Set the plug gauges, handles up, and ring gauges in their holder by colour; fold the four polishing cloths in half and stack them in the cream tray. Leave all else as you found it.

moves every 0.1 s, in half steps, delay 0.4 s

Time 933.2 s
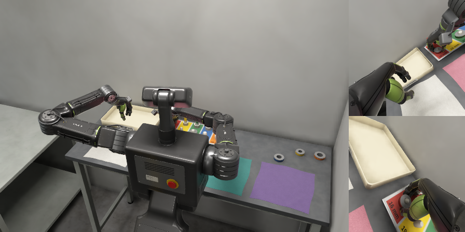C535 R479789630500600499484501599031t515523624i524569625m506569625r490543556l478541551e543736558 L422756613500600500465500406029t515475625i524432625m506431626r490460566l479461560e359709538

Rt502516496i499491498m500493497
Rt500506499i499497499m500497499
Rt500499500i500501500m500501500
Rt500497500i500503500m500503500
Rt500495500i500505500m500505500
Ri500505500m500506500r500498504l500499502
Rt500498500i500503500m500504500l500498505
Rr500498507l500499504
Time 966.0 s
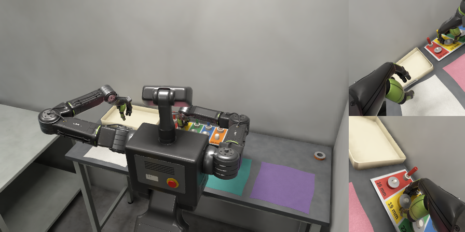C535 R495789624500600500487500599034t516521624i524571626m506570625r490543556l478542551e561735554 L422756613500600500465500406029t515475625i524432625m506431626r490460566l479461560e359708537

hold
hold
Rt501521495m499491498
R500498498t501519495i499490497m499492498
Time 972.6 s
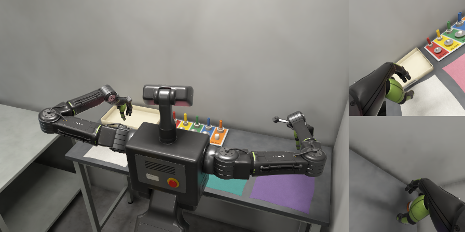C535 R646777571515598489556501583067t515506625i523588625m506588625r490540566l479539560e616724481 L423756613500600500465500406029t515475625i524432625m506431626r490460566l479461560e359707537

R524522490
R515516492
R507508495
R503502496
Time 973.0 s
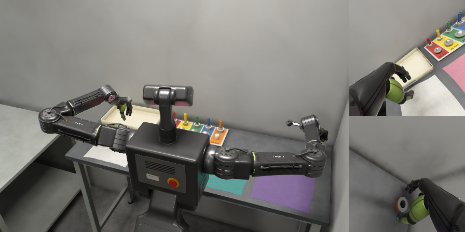C535 R659780568517598488558500581067t515506625i523588625m506588625r490540566l479539560e616725481 L423756613500600500465500406029t515475625i524432625m506431626r490460566l479461560e359707537

hold
R500498498
hold
hold
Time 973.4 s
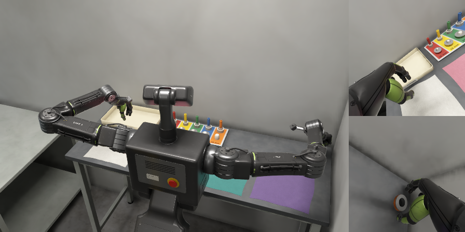C535 R663785566517598488558500581067t515506625i523588625m506588625r490540566l479539560e616726481 L423756613500600500465500406029t515475625i524432625m506431626r490460566l479461560e359707537

hold
hold
R498498500
R496498499
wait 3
R500500500
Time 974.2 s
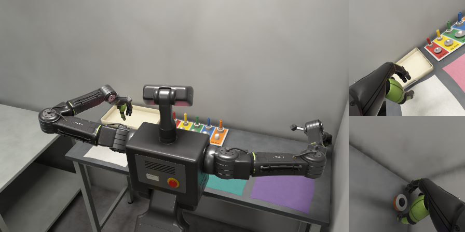C535 R663785566517598488558500581067t515506625i523588625m506588625r490540566l479539560e616726481 L423756613500600500465500406029t515475625i524432625m506431626r490460566l479461560e359707537

R500502498
R502506498
R502508498
R502508498
R502508498
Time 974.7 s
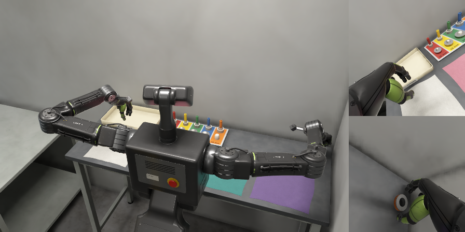C535 R663785566517598488558500581067t515506625i523588625m506588625r490540566l479539560e616727481 L423756613500600500465500406029t515475625i524432625m506431626r490460566l479461560e359707537

R502508498
R502508498
R502508498
R502508498
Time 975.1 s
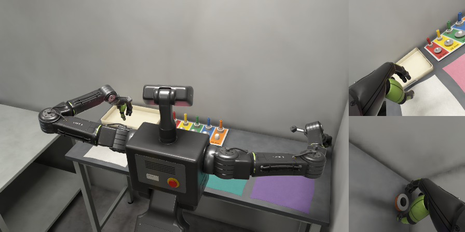C535 R664787566517598488558500581067t515506625i523588625m506588625r490540566l479539560e616727482 L423756613500600500465500406029t515475625i524432625m506431626r490460566l479461560e359707537

R502510498
R502510498
R502506498
R502502498
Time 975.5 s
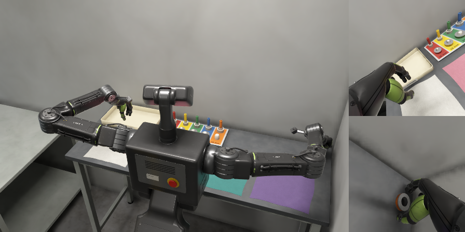C535 R664789566517598488558500581067t515506625i523588625m506588625r490540566l479539560e616728482 L423756613500600500465500406029t515475625i524432625m506431626r490460566l479461560e359707537

R500500498
hold
hold
Rt500504500i500495500m500495500
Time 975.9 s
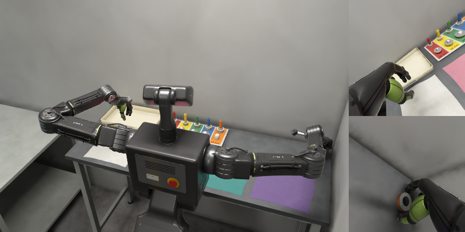C535 R665792566517598488558500581067t515506625i523588625m506588625r490540566l479539560e616729483 L423756613500600500465500406029t515475625i524432625m506431626r490460566l479461560e359707537

hold
Rt500504500i500495500m500495500
Rt500504500i500495500m500495500
Rt500504500i500495500m500495500
Rt500504500i500495500m500495500
Rt500504500i500495500m500495500
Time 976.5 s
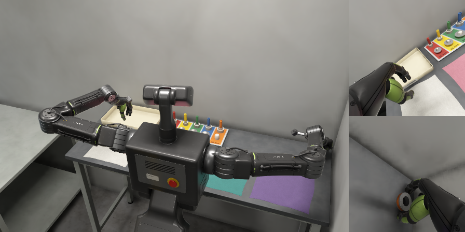C535 R665792566517598488558500581061t515508625i523585625m506584625r490540566l479539560e616729483 L423756613500600500465500406029t515475625i524432625m506431626r490460566l479461560e359707537

Rt500504500i500495500m500495500
Rt500504500i500495500m500501500
Rt500504500i500495500m500501500
Rt500499500i500495500
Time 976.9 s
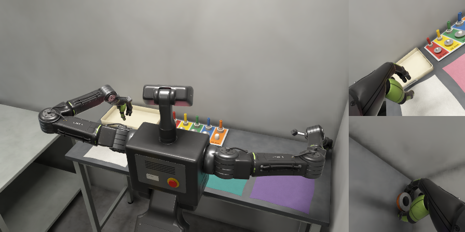C535 R665792566517598488558500581051t515513625i523581625m506578625r490540566l479539560e616729483 L423756613500600500465500406029t515475625i524432625m506431626r490460566l479461560e359707537

Rt500503500i500498500m500497500
Rt500512498i500494499m500493498r500501498l500501498
Rt501520496i500491498m500490497r500500497l500500497
Rt501522495i499489498m500490497r500500497
Rt501522495i499487498m500489497r500500497l501500497
Rr500500497
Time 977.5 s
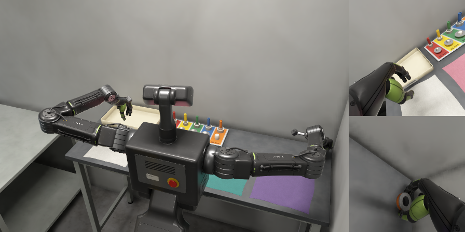C535 R665792566517598488558500581045t515516625i523577626m506577625r490540566l479539559e616729483 L423756613500600500465500406029t515475625i524432625m506431626r490460566l479461560e359707537

Rr500500497l501501498
Rr500500497l500500498
R498492500
R496482499r500501497l500500498
R494466501500502500500
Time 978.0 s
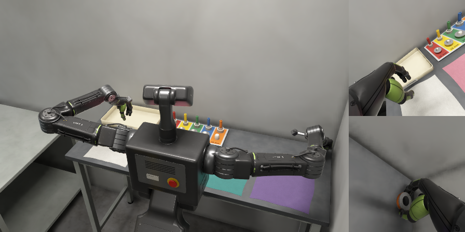C535 R665792566517598488558500581043t515518624i524577625m506576625r490540561l479539555e616729483 L423756613500600500465500406029t515475625i524432625m506431626r490460566l479461560e359707537

R491450503e503480496
R483444507500502500500t502521495r500501499l500501499
R470446507
R449458512
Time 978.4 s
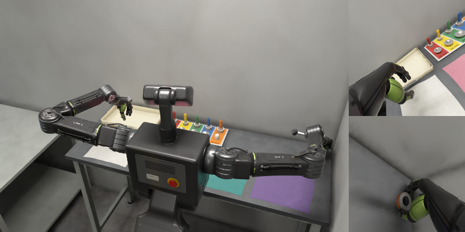C535 R665790566517598488559500581043t515518624i524576625m507576625r490541558l479540553e616728482 L423756613500600500465500406029t515475625i524432625m506431626r490460566l479461560e359707537

R428478518t503522495r499501499l500501499
R415490524
R411496524
R409496523500500502500
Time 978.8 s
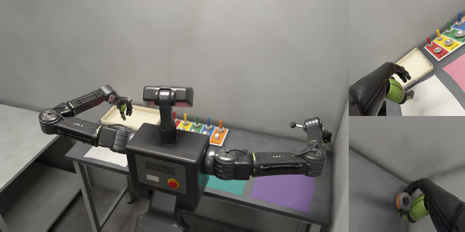C535 R660779567517598487560500580043t515518624i524576625m507576625r490542557l478541552e616724481 L423756613500600500465500406029t515475625i524432625m506431626r490460566l479461560e359708537

R409496523
R409496521
R411496522
R411496524e495498540
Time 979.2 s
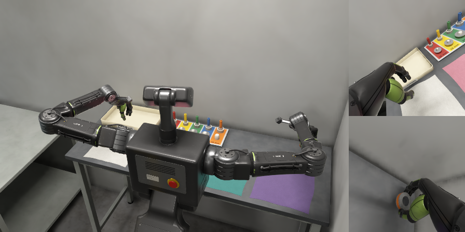C535 R644778572517598487560500580043t516518624i524576625m507576625r490542556l478542551e616724482 L423756613500600500465500406029t515475625i524432625m506431626r490460566l479461560e359708537

R411496524e494494546
R409496521
R409498521
R411494522
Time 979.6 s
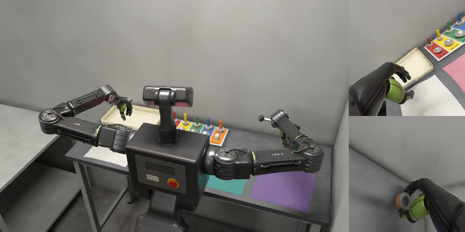C535 R622778577516598487560500580043t516518624i524576625m507576625r490542556l478542551e616725490 L423756613500600500465500406029t515475625i524432625m506431626r490460566l479461560e359708537

R411496522
R409496521
R409498521
R411496522
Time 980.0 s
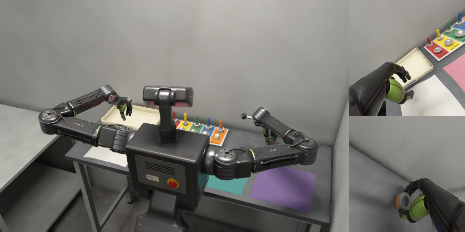C535 R605777582517598487560500580043t516518624i524576625m507576625r490542556l478542551e614724498 L423756613500600500465500406029t515475625i524432625m506431626r490460566l479461560e359709537

R411496522
R411496522
R413498524500500502500
R416498531
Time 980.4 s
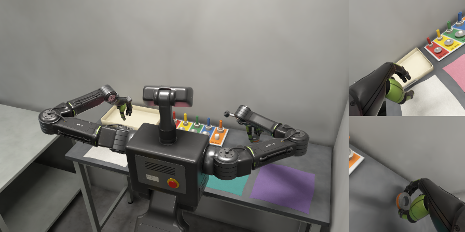C535 R583777588517598487560500580043t516518624i524576625m507576625r490542556l478542551e607726516 L422756613500600500465500406029t515475625i524432625m506431626r490460566l479461560e359709537

R420498539
R424498542
R431498539
R444500533
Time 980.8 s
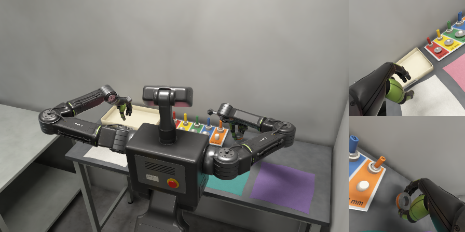C535 R566777593516598487560501580043t516518624i524576625m507576625r490542556l478542551e600726527 L422756613500600500465500406029t515475625i524432625m506431626r490460566l479461560e359708537

R460504524
R475508514
R489514504
R498514500
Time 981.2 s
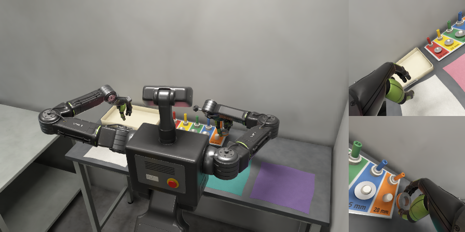C535 R549777602516598487560501580043t516518624i524576625m507576625r490542556l478542551e587727541 L422756613500600500465500406029t515475625i524432625m506431626r490460566l479461560e359708537

R500508498
hold
hold
hold
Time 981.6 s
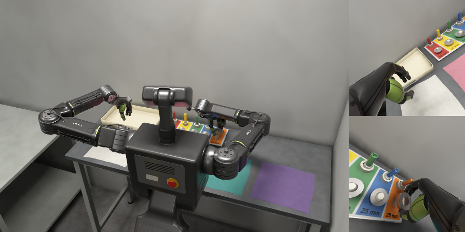C535 R543780606516598487560501580043t516518624i524576625m507576625r490542556l478542551e581728545 L422756613500600500465500406029t515475625i524432625m506431626r490460566l479461560e359708537

hold
hold
R505496497
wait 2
R503498496
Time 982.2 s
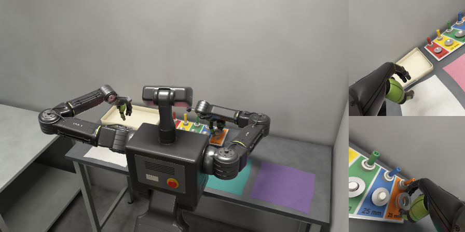C535 R542781606516598487560501580043t516518624i524576625m507576625r490542556l478542551e581729545 L422756613500600500465500406029t515475625i524432625m506431626r490460566l479461560e359708537

hold
hold
R501500496
R503504494
R503506496
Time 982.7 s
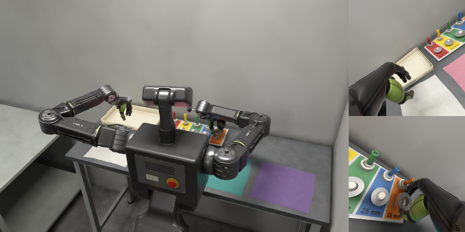C535 R543781606516598487560501580043t516518624i524576625m507576625r490542556l478542551e581729545 L422756613500600500465500406029t515475625i524432625m506431626r490460566l479461560e359708537

R503506496
R501508496t501522496m500490498r500501500
R500508498
R500506498
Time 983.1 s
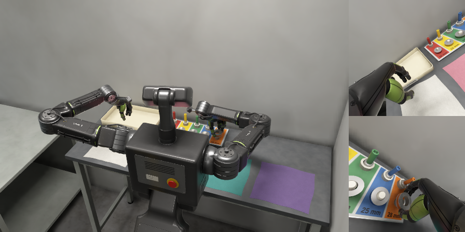C535 R543782605516598487560501580043t516518624i524576625m507576625r490542556l478542551e582729545 L422756613500600500465500406029t515475625i524432625m506431626r490460566l479461560e359708537

R502506498
R503506496
R503506496
R502506498
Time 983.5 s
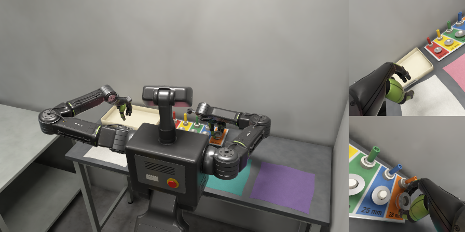C535 R543784605516598487560501580043t516518624i524576625m507576625r490543556l478542551e582730545 L422756613500600500465500406029t515475625i524432625m506431626r490460566l479461560e359708537

R502508498
R503508496
R503506496
R503506496
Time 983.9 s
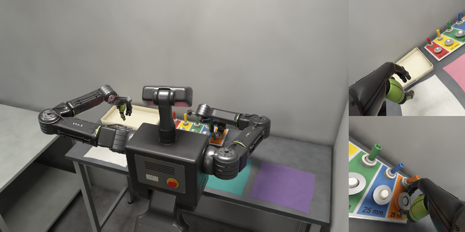C535 R543786605516598487560501580043t516518625i524576625m507575625r490543556l478542551e582731545 L422756613500600500465500406029t515475625i524432625m506431626r490460566l479461560e359708537

R500508498
R500508498
R503496496
hold
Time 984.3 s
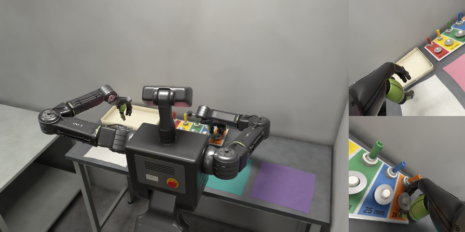C535 R543788605516598487560501580043t516518625i524576625m507575625r490543556l478542551e581732545 L422756613500600500465500406029t515475625i524432625m506431626r490460566l479461560e359709537

hold
hold
hold
hold
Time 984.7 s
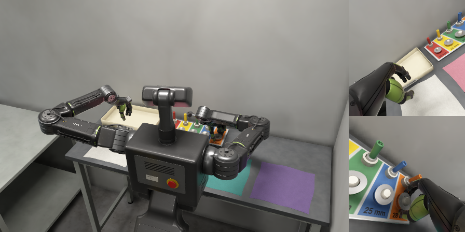C535 R543789605516598487560500580043t516517625i524576625m507575625r490543556l478542551e581732545 L422756613500600500465500406029t515475625i524432625m506431626r490460566l479461560e359709538

Rt500512498i499494499m500495499
Rt499500500i500499500m500499500
Rt500498500i500502500m500502500
R500498498t500496500i500504500m500504500
Rt500496500i500505500m500505500
Rt500497500i500503500
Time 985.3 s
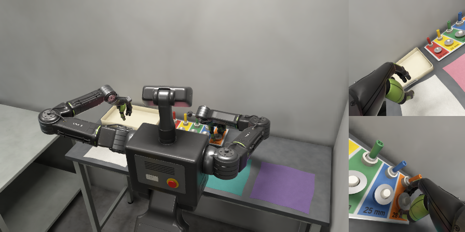C535 R543788605516598487560501580044t516517625i524576625m507575625r490543556l478542551e581732545 L422756613500600500465500406029t515475625i524432625m506431626r490460566l479461560e359709537

Rr500498503l500499503
Rt499501500r500497504
hold
Rr500498503l500500502
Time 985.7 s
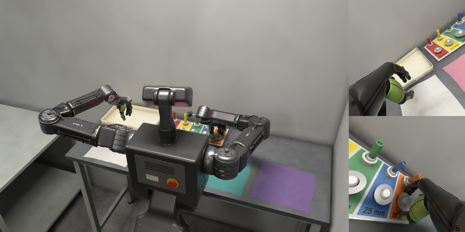C535 R543788605516598487560501580053t516512625i524580625m507580626r490543556l478542551e581732545 L422756613500600500465500406029t515475625i524432625m506431626r490460566l479461560e359708537

Rr500500502
hold
Rr500501501l501500502
R503496496r500500502 L507498495
R503490496r500500502 L515498492
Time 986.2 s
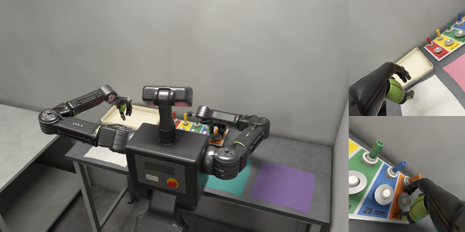C535 R543788605516598487560501580053t515512625i524581625m507581626r490539561l478541554e581732545 L422756613500600500465500406029t515475625i524432625m506431626r490460566l479461560e359708537

R502482498r500500502l500499501 L526500490500502500500
R500474498r500500502 L537502486
R500468498l500500501 L550504482500502500500
R503464496l500500502 L560504480500502500500
R505464493500498500500r500500501 L569506477500504500500
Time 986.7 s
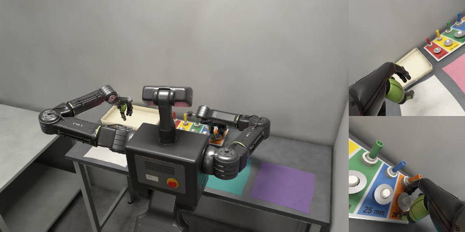C535 R543788605516598487560501580053t515512625i524581625m507581626r490540563l478541557e582732545 L424756613500600500465500406029t515475625i524432625m506431626r490460566l479461560e359709538

R508466487502496500500 L575506474502504500500
R514474478502494502500l501499501 L580506473502504500500
R519484469501492504500 L580506473500504500500
R524490464503490507500 L578508472500504500500
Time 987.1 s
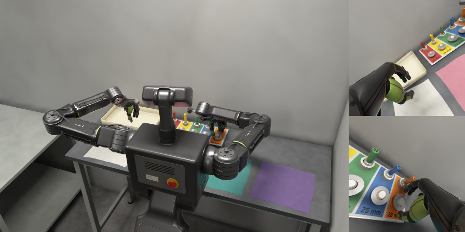C535 R543781605516598487560501580053t515512625i524581625m507581626r490540565l478540558e583727544 L436758609501600500463500407029t515475625i524432625m506431626r490460566l479461560e362720550

R527494460503488507500 L580508473500504502500
R527496458503488507500t500503499i500498500m499498499 L580506473500504502500t500510500i500489500m500489500
R527498458503488507500t500510499i499495500m499495499r500501498l500500498 L579506475500504500500
R527498458503488507500t500504500i499498500m500497500r500501500l500500499 L577508474500506500500
